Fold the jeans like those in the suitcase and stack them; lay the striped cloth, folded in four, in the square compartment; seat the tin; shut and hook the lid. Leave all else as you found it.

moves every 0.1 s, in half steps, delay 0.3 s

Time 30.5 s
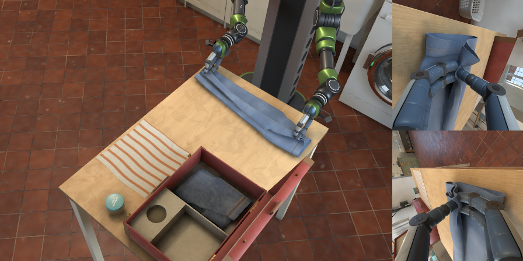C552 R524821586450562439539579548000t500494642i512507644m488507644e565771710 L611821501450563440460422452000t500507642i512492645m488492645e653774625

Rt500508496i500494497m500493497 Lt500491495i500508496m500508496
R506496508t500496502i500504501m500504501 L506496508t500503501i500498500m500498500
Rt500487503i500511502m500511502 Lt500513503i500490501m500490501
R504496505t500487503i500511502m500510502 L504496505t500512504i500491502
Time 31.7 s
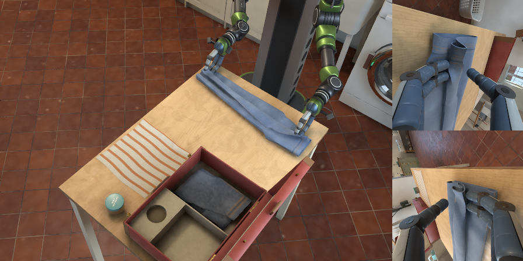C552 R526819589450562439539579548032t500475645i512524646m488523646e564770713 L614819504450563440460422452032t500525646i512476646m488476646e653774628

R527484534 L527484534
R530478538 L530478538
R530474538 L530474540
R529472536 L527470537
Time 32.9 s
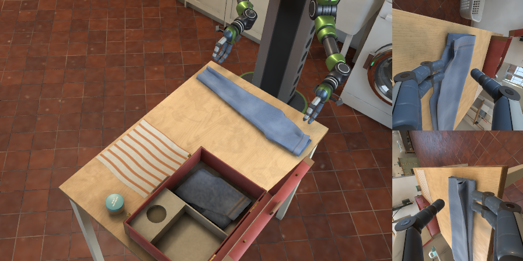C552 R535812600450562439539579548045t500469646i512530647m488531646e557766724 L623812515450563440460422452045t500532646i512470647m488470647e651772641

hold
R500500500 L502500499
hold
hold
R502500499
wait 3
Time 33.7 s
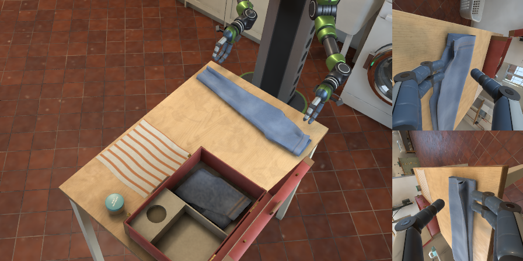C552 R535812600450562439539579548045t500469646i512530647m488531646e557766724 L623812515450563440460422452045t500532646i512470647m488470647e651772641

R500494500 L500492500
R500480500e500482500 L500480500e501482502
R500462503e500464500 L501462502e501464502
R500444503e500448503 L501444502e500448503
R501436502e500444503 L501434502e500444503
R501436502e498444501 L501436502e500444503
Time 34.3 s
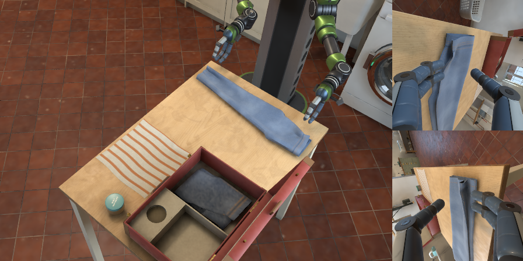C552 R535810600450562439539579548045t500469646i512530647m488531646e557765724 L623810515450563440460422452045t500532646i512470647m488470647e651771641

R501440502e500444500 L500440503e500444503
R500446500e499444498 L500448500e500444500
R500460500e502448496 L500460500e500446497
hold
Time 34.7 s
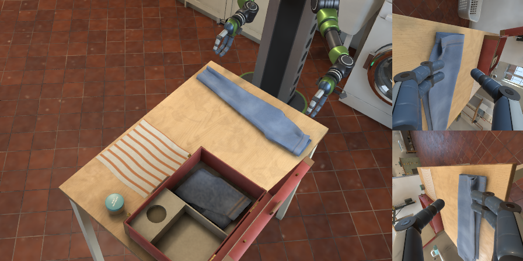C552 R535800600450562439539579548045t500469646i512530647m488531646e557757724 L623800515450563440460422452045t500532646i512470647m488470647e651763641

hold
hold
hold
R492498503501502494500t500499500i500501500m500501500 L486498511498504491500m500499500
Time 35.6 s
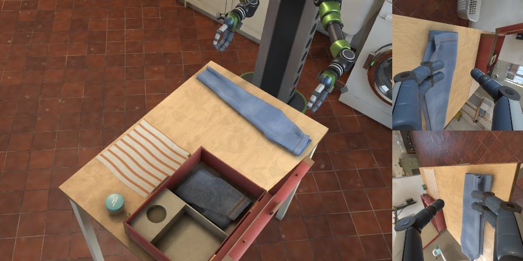C552 R534794600451563440541577548046t500468646i512531647m488531646e558748724 L621794516452564440457423453045t500532646i512469647m488469647e652754642

R468498508509510483500 L442504539503522472500m500499500
R465498507508510481500t500497500i500503500m500502500 L438504541503524472500t500501500i500499500m500499500
R463498509508510481500t500498500m500502500 L435504544502526470500
R461498508508512481500t500497500i500503500m500503500 L431504548503528469500
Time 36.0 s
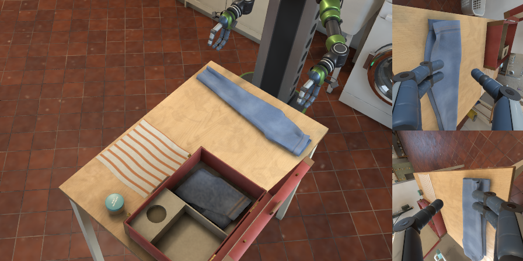C552 R530795601455570445550571549050t500466645i512533647m488533646e562748725 L613795522456571445441431457047t500533646i512468647m488469647e654753644

R459498510509514480500 L427506550503530469500
R459498510508514478500t500497500i500503500m500503500 L424506553505532468500t500501500i500499500m500499500
R458500511510516477500 L420506556506534469500
R455500511510516477500t500497500i500503500m500503500 L415506557508536468500
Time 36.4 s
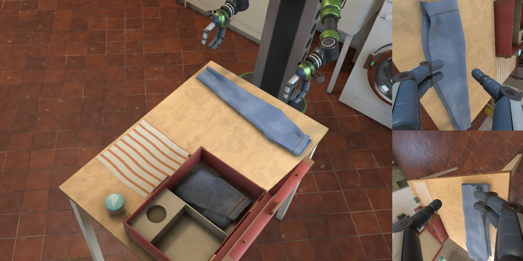C552 R524795603460577451560563549055t500463645i512535646m488535646e568748723 L603796529462579452425443466048t500533646i512468646m488468647e659753645

R452498510513518477500 L412508560508538468500
R452500513513518477500t500497500i500503500m500503500 L409508562509538470500
R449500513513520477500 L409510565509538470500
R450500514511522478500t500497500i500503500m500503500 L406508565510540471500
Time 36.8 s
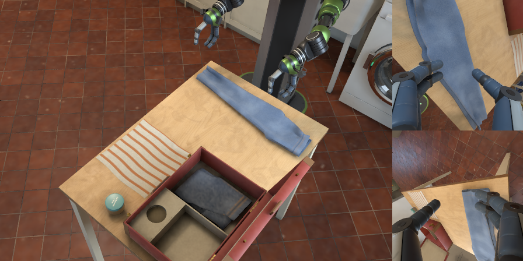C552 R517795604466584458571552547061t500460645i512538646m488538646e572750719 L590797538469586461411458479049t500534646i512467646m488467647e662754640

R449500513511522478500i500503500m500503500 L406508565513540472500
R449500513511522478500t500497500i500504500m500504500 L404510566514540473500
R450502514512522480500 L407512566514540476500
R452500513512522480500t500497500i500503500m500503500 L407512566513540477500
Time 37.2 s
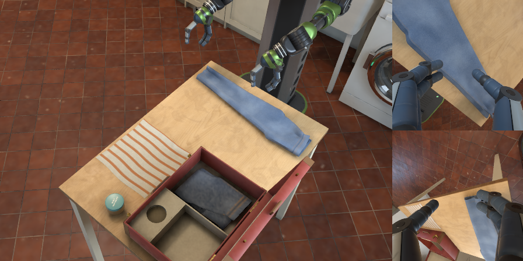C552 R509795607473590467582540541066t500458645i512541646m488541646e574752711 L576799548477593470403475498050t500534646i512467646m488467647e661755631

R454500513513522482500 L409512565512540480500
R458500511513522482500t500497500i500503500m500503500 L410512564513538482500
R460500511515520483500 L415514563513538484500
R462498510515518483500t500496500i500504500m500504500 L417516563512536486500
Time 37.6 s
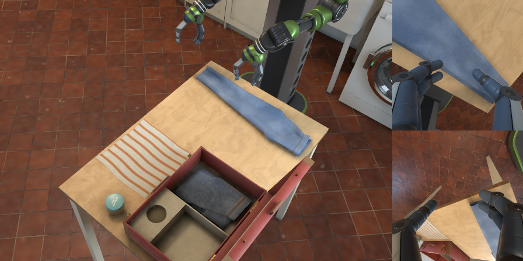C552 R501796609480595475590527533073t500455645i512544646m488544646e573754702 L561802558486597481402489518050t500534646i512467646m488467647e652756621

R465498507516518485500t500497500 L421518561511536488500
R468496508514516486500t500496500i500504500m500504500 L422520560511534488500
R472498507514516486500 L425526557511532491500
R474498506514514486500t500497500i500504500m500504500 L430530556509530493500
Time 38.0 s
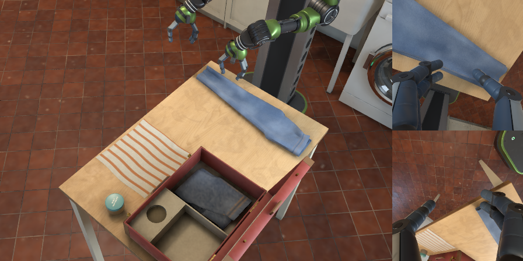C552 R494796611488598485596516524079t500451645i512547647m488547646e568756693 L547804569493599490407497538050t500534646i512467646m488467647e640755614

R477498506516512488500 L433532554508528494500
R480498503514510489500t500498500 L439530549506524495500
R487498503509508493500 L456522535505518496500
R494498502
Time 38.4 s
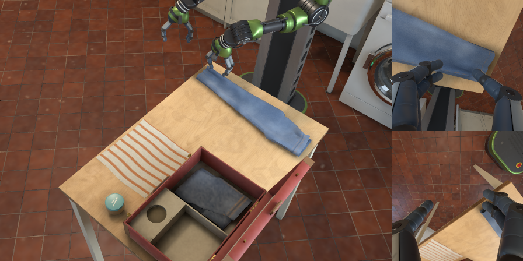C552 R489796612495600493599506516087t500448646i512551647m488551647e562756685 L534809578498600496416500554050t500534646i512467646m488467647e628752609

hold
hold
hold
hold
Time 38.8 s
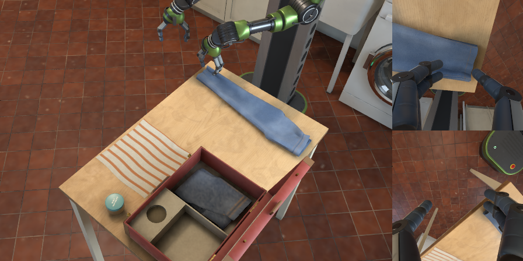C552 R487797612500600499599500511090t500446646i512553647m488553647e558756680 L526813584501600499422501563050t500534646i512467646m488467647e619749607

hold
hold
hold
L503498500
hold
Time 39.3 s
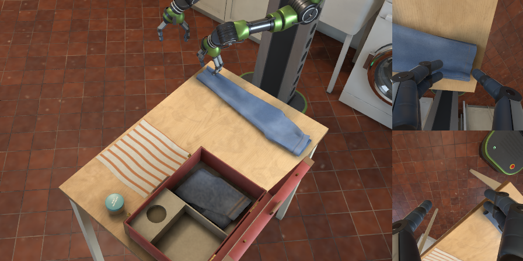C552 R487796612500600500599500511090t500446646i512553647m488553647e558756680 L526813584500600499423501563050t500534646i512467646m488467647e619749607

hold
L503504500
L504512499
L507522499
L508532501
L510538500
L510540500499500498500
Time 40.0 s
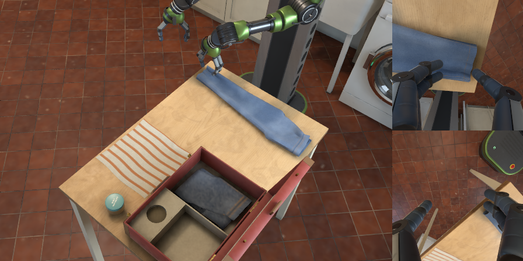C552 R487796612500600500599500511090t500446646i512553647m488553646e558756680 L526814584500600499423501563050t500534646i512467646m488467647e619749607

L507534499
L507526499
hold
hold
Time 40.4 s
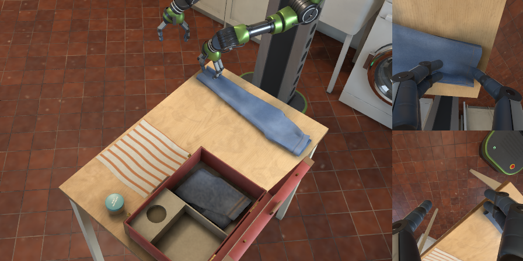C552 R487796612500600500599500511090t500446646i512553647m488553647e558756680 L527819584501600499423501563050t500534646i512467646m488467647e619749607

hold
hold
hold
L501502502
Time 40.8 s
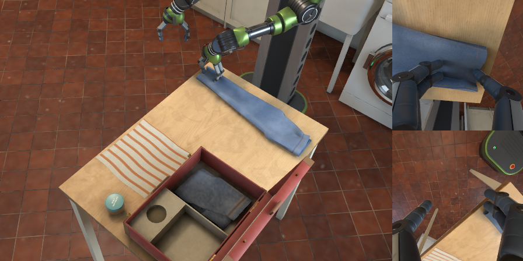C552 R487796612500600500599500511090t500446646i512553647m488553647e558756680 L528823584501600499423502563050t500534646i512467646m488467647e618748607

L501504502
L501506502
L503506500
L503506500
L503506500
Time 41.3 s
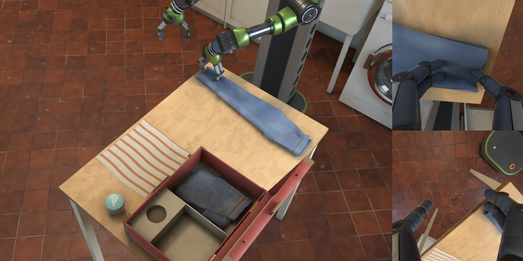C552 R487796612500600500599500511090t500446646i512553647m488553647e558756680 L528823584501600499423502563050t500534646i512467646m488467647e618748607

L503506500
Lt500498500i500503500m500502500
L504504499499500498500t500495499m500504499
L506504498t500490498i500507499m500508499
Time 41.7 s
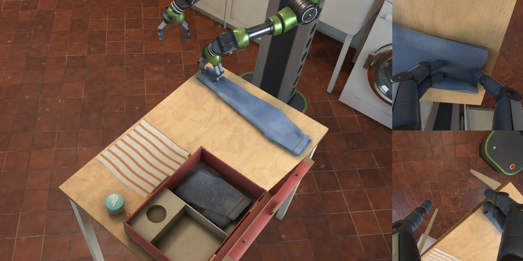C552 R487796612500600500599500511090t500446646i512553647m488553647e558756680 L528824584501600499423501563050t500534645i512467646m488467646e618748607

L509504495t500486497i500510498m500510498
Lt500488497i500511498m500510498
L510502497t500490498i500510498m500509498
L510502497499500498500t500493499i500508499m500508499
L509502495t500494499i500507499
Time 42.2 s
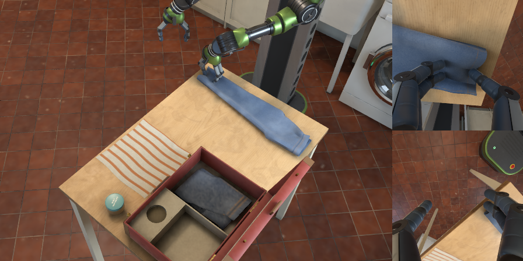C552 R487796612500600500599500511090t500446646i512553647m488553647e558756680 L528824584501600499423502563036t500526644i512472646m488473646e618748607

L509502495t500495500i500506500m500506500
L508502497t500495500i500505500m500505500
L508502497t500496500i500505500m500505500
L508504497t500495499i500505499m500505499
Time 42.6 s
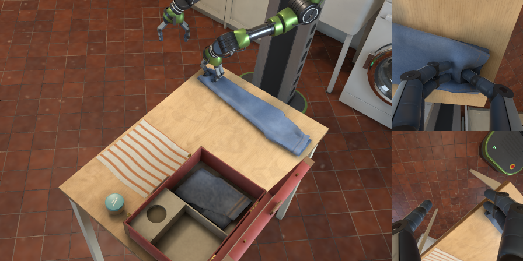C552 R487796612500600500599500511090t500446646i512553647m488553647e558756680 L529825583502600498423503563016t500515642i512482644m488482644e619748607

L509504495t500495499i500505499m500505499
L509504495499500498500t500495499i500505499m500505499
Lt500495499
Li500504499
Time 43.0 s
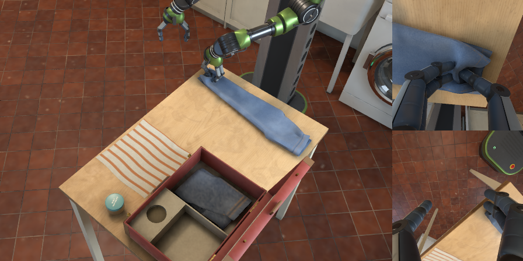C552 R487796612500600500599500511090t500446646i512553647m488553647e558756680 L530825582502600498423503563008t500512642i512487644m488487644e619749607

Lt500494498i500504499m500504499
Li500505499
hold
L506504501t500494498
Lm500504499
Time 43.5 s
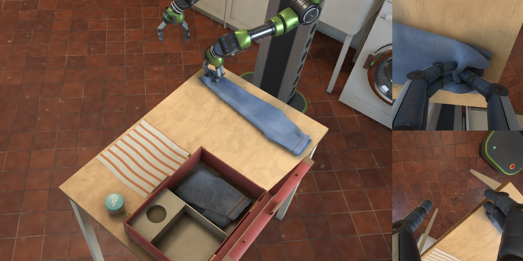C552 R487796613500600500599500511090t500446646i512553647m488553647e558756680 L531825581503600498423504563004t500510642i512489644m488490644e619749607

hold
Li500504499
Lt500496499m500504500
Li500504499
Lt500496499m500504499
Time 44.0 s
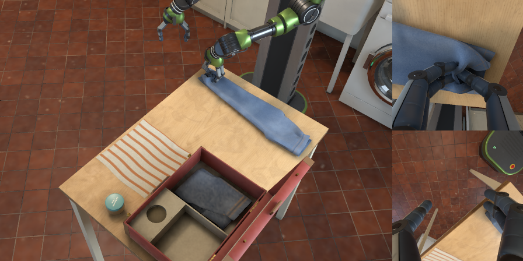C552 R487796612500600500599500511090t500446646i512553647m488553647e558756680 L531825581503600497423504563000t500507642i512491644m488491644e620749607

Lt500495499i500505499m500504499
hold
Lt500495498m500505499
Lt500494498i500505499
Li500506498
L501504502t500496499i500505499m500504499
L498504504t500501500i500499500m500499500
L495502507501500502500t500510502i500493501m500492501
L495500509t500512503i500491502m500491502
L496498508502500503500t500515503i500489502m500488502
L496498508t500514503i500489502m500489502
L497500505t500515502i500487501m500488501
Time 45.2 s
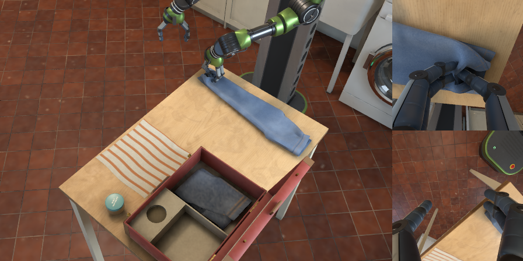C552 R487796612500600500599500511090t500446646i512553647m488553647e558756680 L531825582503600497423504563002t500509643i512489645m488490645e619749607

L497500505501500502500t500512501i500489501m500489501
L495502507t500512500i500489500m500489500
L495502507t500509500i500492500m500492500
L495502507t500510500i500491500m500491500
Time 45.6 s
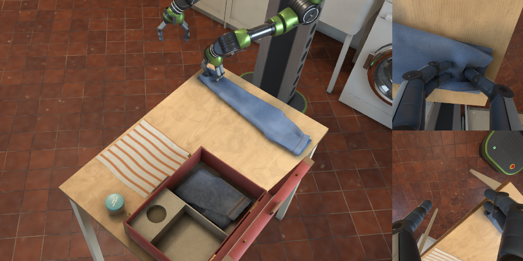C552 R487796612500600500599500511090t500446646i512553647m488553647e558756680 L530824583502600498423502563027t500523645i512479647m488478647e619749607

L495502507
L496502508t500510500i500491500m500492500
L496502508t500505500i500496500m500496500
L497502505t500505500i500497500m500496500
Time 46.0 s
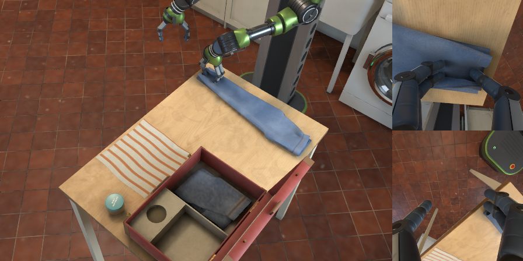C552 R487796612500600500599500511090t500446646i512553647m488553647e558756680 L529824583501600499423502563045t500531645i512469646m488469646e619748607

L495502507t500500501i500502500m500501500
L495500507
L495500507t500502501i500501500m500500501
L495502507t500506500i500497500m500497500
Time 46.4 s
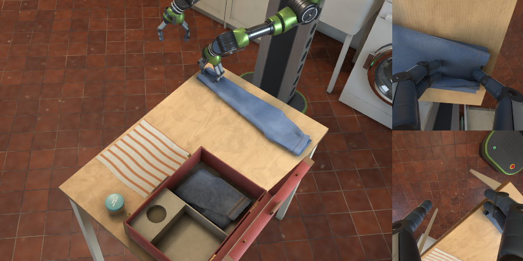C552 R487796612500600500599500511090t500446646i512553647m488553647e558756680 L528824584501600499423502563054t500535645i512464646m488464646e618748607

L495502507t500507500i500496500m500496500
L496502508t500510500i500493500m500493500
L496502508t500510500i500493500m500493500
Lt500510500i500494500m500493500
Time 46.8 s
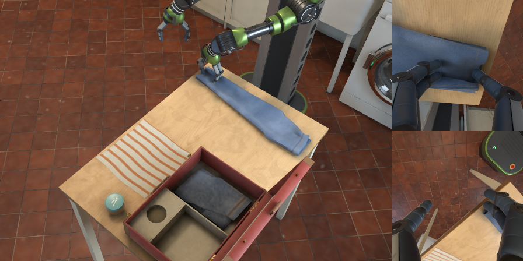C552 R487796612500600500599500511090t500446646i512553647m488553647e558756680 L527824585501600499423502563053t500534645i512464646m488464647e617748607

Lt500510500i500495500
Lt500509501
L500500503i500497501
hold
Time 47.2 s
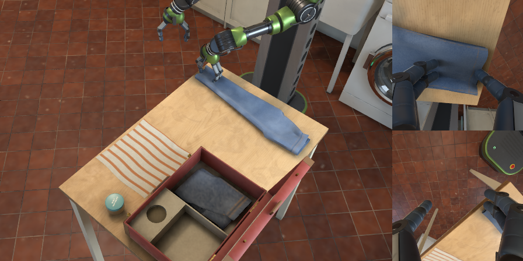C552 R487796612500600500599500511090t500446646i512553647m488553647e558756680 L526824586501600499423502563064t500540645i512459646m488459646e617748607

hold
Lt500499500i500501500m500502500
Lt500494499i500505499m500505500
Lt500490499i500508499m500508500
Lt500491499m500508500
Li500506500
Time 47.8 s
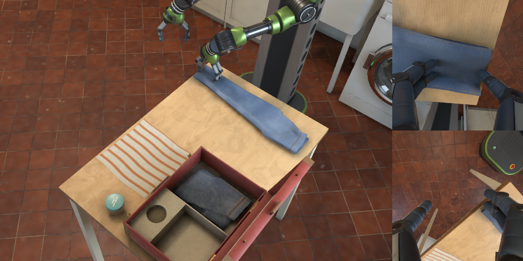C552 R487796612500600500599500511090t500446646i512553647m488553647e558756680 L526824586501600499423502563070t500544646i512457647m488457646e616748607

Li500505500m500506500
hold
Lt500499501
Rt500501500i500499500m500499500 Lm500503500
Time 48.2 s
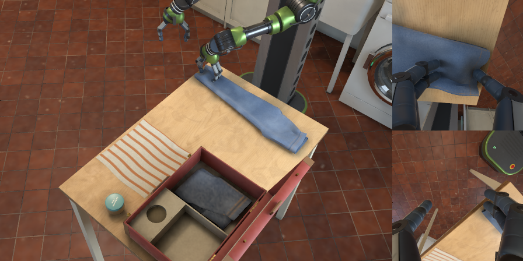C552 R487796612500600500599500511090t500446646i512553647m488553647e558756680 L526824586501600499423502563055t500535645i512463646m488463646e616748607

R500502503498504497500t500502500i500498500m500498500 Lm500502500
R498508507493510491500t500506500i500495500m500495500
R496514511489516483500t500503500i500498500m500497500
R493518513487518480500t500509500i500493500m500493500 Li500501500
R493520513484520477500t500502500i500498500m500498500 Lt500501500
R494520515484522477500t500507500i500494500m500494500
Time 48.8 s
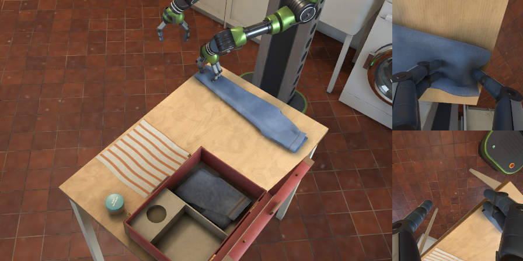C552 R487797613502600498600498509086t500448646i512551647m488551646e558756680 L526824586501600499423502563053t500535645i512465646m488464647e616748607

R496522514483524472500t500502500i500499500m500498500
R497524515483526470500t500501500i500499500m500499500
R497528512484528467500t500502500i500498500m500498500
R499530511485528466500t500501500i500499500m500499500
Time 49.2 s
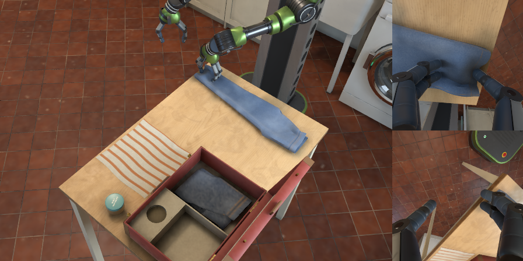C552 R485800614513599489599487499075t500454646i512547647m488546646e557756680 L526824586501600499423502563054t500535645i512464646m488464647e616748607

R500530510486528463500i500499500
R502532509487528462500t500506499i500495500m500495500
R503532508487528462500t500503500i500496500m500496500
R505532506489528460500t500501500i500499500m500499500
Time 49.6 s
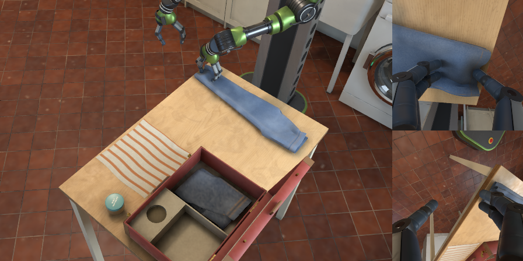C552 R485805616528593477594469487070t500457646i512544647m488544646e554755679 L526824586501600499423502563054t500536645i512464646m488464647e616748607

R505532503489526460500t500507500i500494500m500494500
R507532502490524459500t500503500i500496500m500496500
R507530502492522461500t500502500i500495500m500495500
R508530501493520462500t500504500
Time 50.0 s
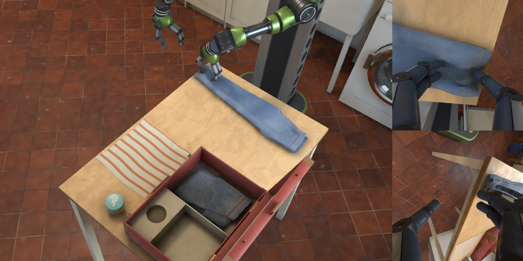C552 R486810617543584465582448476064t500460645i512541647m488541646e550755678 L526824586501600499423502563054t500536645i512464646m488464647e616748607

R510528500495518465500t500508499i500495500m500495500
R512526498497516467500t500502500i500498500m500498500
R510524497498514468500t500504499i500495499m500495499
R512524498496514470500t500497501i500499500m500499500
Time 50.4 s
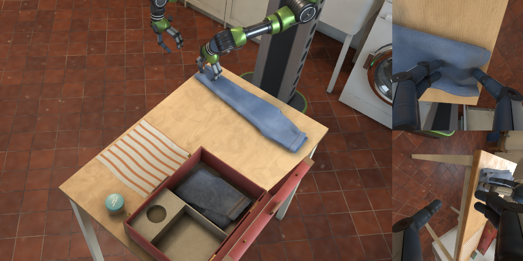C552 R487815617555570455565430470055t500464645i512537647m488536647e544754676 L526824586501600499423502563054t500536645i512464646m488464647e616748607

R509518498497510477500
R507510499499506486500
hold
hold
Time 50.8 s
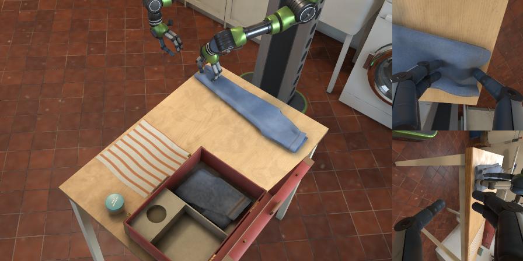C552 R488819616563558449548419466046t500469645i512533646m488532646e538752675 L526824586501600499423502563054t500536645i512464646m488464647e616748607

hold
hold
hold
L501500502501500502500
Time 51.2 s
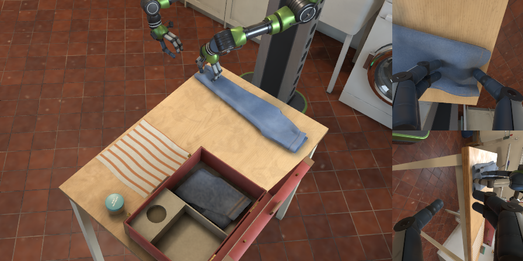C552 R489820616565554447542416466050t500466646i512533647m488533646e536751674 L526824586501600499423502563054t500536645i512464646m488464647e616748607

L503500500505500506500
L503498500507500509500m500501500
L500500503507500509500
L495500507
L489502512
L482502517m500502500
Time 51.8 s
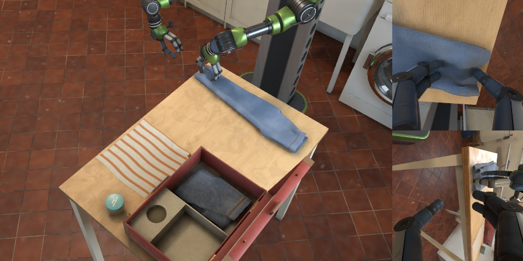C552 R489820616565554447542416466050t500466646i512533647m488533646e536751674 L525824586499600501423499563054t500536645i512464646m488464647e617748607

L478500520i500502501
L476500524m500503500
L474500526
L476500524
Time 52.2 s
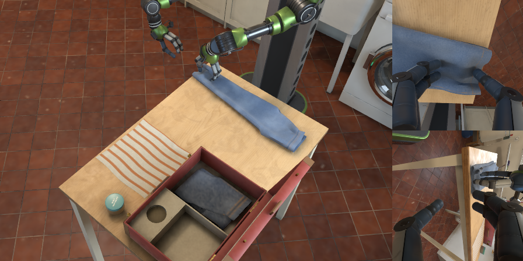C552 R489820616565554447542416466050t500466646i512533647m488533646e536751674 L524824587497600502423496563055t500536645i512464646m488463647e617748607

L479500522i500503500m500503500
L481500518m500503500
L486498514m500503500
L490500510
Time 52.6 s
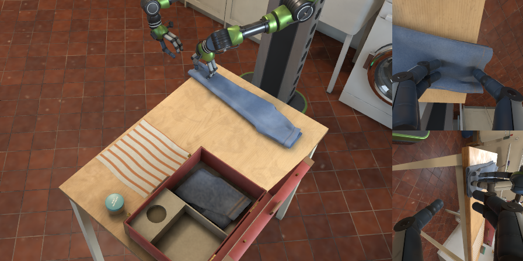C552 R489820616565554447542416466050t500466646i512533647m488533646e536751674 L520824591497600502423496563055t500536645i512464647m488464647e613746607

Li500502499
L498500504
hold
hold
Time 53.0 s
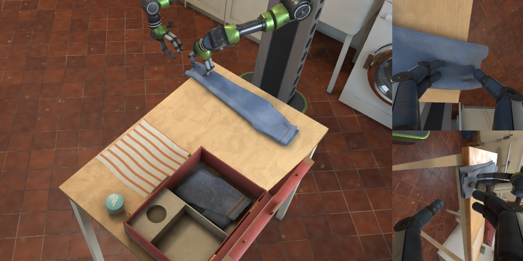C552 R489820616565554447542416466050t500466646i512533647m488533646e536751674 L517824593497600502423496563054t500536645i512465647m488465647e611745607

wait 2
L504476499500500500500
R503500500 L506454498499500498500i500501500m500502499
R504500499 L514436492
R506500498 L523432484498500497500i500499500m500499500
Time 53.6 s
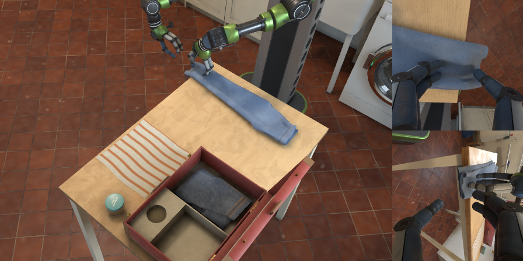C552 R489820616565554447542416466050t500466646i512533647m488533646e536751674 L516824593497600503423496563053t500536645i512465646m488465647e610745607

R508500497 L535438470
R509502495 L545444457t500501500i500498500m500497500
R509502495499500498500 L556454442499500498500m500498500
R511504494 L564460433499500498500
